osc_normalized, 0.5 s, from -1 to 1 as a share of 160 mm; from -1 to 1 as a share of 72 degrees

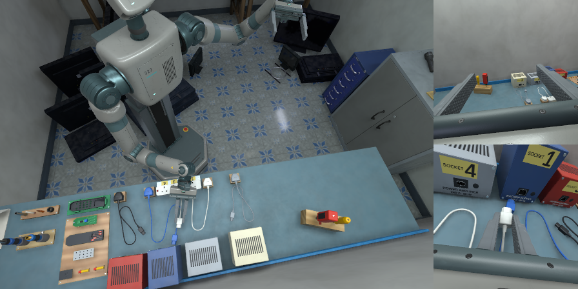R 544 -379 52, 47 -73 -49, -77 -61 17, 25. L 437 487 549, 63 -77 -7, -76 -64 11, 128. Base. Camera 718 -341 1150, -26 33 -91, 75 66 3

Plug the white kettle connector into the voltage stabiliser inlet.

[0.384, 0.560, 0.182, 0.041, -0.020, 0.051, 1.00, 0.000, 0.000, 0.000, 0.000, 0.000, 0.000, -1.00, 0.000, 0.000, 0.000]
